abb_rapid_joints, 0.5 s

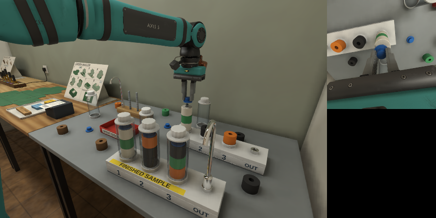R joints 22 6 88 0 85 -15, 679 -245 199, 0 0 -100, 11 99 0, 21. Camera 83 -430 396, 83 41 -37, 44 -90 -1
MoveAbsJ [21.5,6.4,88.3,-0.2,85.1,-15.1], vmax, fine, tool0;
g_MoveTo 20.7;

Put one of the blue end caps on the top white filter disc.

MoveAbsJ [21.4,6.2,88.5,-0.2,84.9,-14.9], vmax, fine, tool0;
g_MoveTo 0.0;
